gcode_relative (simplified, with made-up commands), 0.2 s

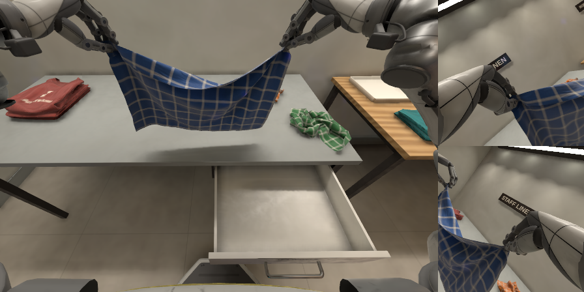R 571 -170 1237, 52 38 -77, 62 46 64, 0, tips 18 48 135, 28 57 136, 6 52 134, -12 51 132. L 556 255 1239, 62 -20 -76, -72 24 -65, 0, tips 18 -44 133, 25 -61 135, 6 -59 135, -11 -55 131. Base. Head 0 49. Camera 129 -1 1367, 66 0 -75, 0 -100 0

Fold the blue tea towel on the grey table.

T1 G91 G1 X1.7 Y-1.1 Z-1.4 A0.1 B-0.2 C0.0 S0.0
T2 G91 G1 X1.0 Y-0.8 Z-0.9
M100 (base) -35.8 -19.0 0.1
